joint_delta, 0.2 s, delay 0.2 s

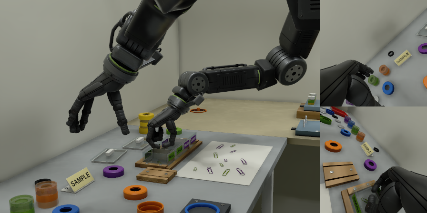R joints 17 23 -46 93 32 -48 11, 458 -27 41, -7 17 -98, 82 57 4, 1, tips 15 29 90, 15 48 92, 6 37 57, -8 35 50, -18 34 45. L joints 60 78 -90 125 30 -51 70, 440 301 182, 0 0 -100, -100 0 0, 81, tips 13 10 103, 18 -89 104, 3 -90 105, -11 -90 102, -24 -88 86. Torso joints 857. Camera 16 1004 385, 39 -90 -20, -92 -39 -3

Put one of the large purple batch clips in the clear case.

R333541517670346485601504t500498500i499505500m500499504r500500503l500499504
